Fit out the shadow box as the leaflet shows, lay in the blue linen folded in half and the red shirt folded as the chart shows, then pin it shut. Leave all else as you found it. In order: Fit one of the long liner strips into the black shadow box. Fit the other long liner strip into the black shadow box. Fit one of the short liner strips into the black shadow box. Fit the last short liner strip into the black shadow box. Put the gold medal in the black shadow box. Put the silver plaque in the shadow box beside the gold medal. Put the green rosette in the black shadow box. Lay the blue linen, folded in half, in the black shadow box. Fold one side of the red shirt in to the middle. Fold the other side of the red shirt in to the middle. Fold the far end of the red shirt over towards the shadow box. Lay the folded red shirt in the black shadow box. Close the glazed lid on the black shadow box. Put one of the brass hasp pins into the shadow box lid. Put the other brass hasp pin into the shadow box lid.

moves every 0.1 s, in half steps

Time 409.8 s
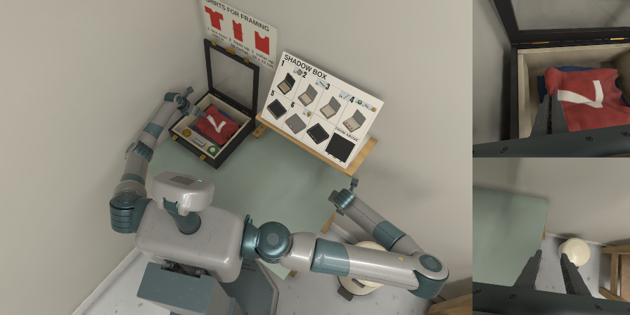C560 R585854380521594527578500438042e607760292 L422877532541587528576485437004e364812433

L494512500507500508500
L494512500508500510500
L494512500508500510500
L494512502508500510500
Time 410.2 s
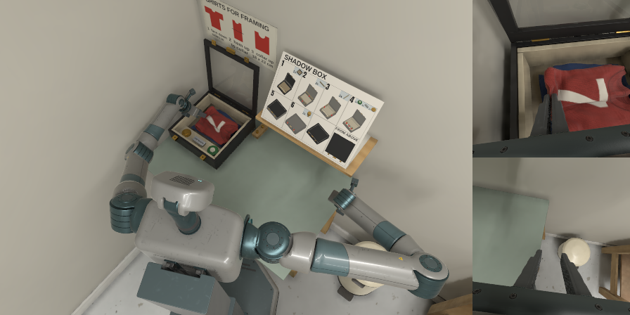C560 R585854380521594527578500438042e607760292 L421880532536588532577492436004e364813432

hold
hold
hold
hold
L499500496500500500530
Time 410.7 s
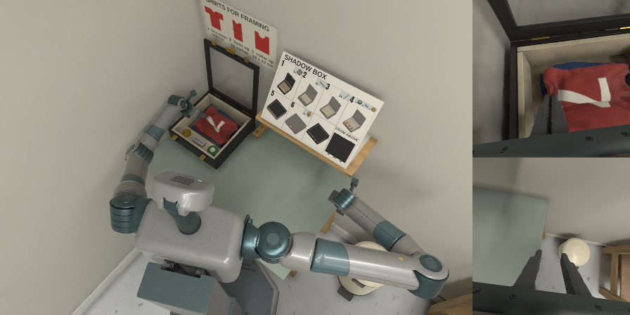C560 R585854380521594527578500438042e607760292 L421881533534588534577495436004e364814432

hold
hold
hold
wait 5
L499488496502500499500
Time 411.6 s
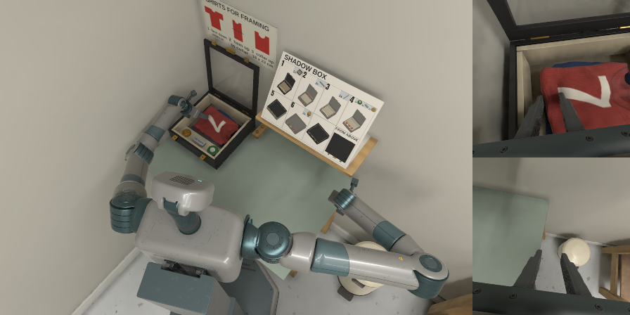C560 R585854380521594527578500438042e607760292 L421881532534588534577495436034e364814432

L499478496
L498472494
L498470494
L500470494
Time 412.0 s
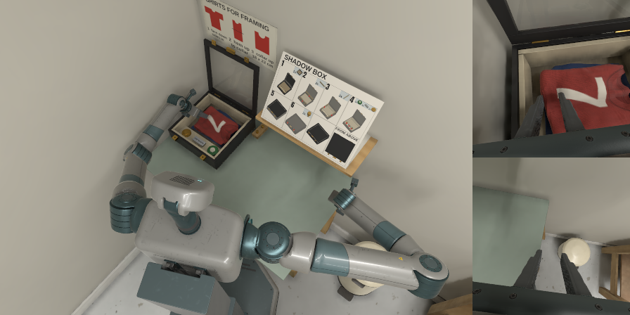C560 R585854380521594527578500438042e607760292 L421877532534588534577495436034e362813431

L500470496e489486506
L498470494
L498472494
hold
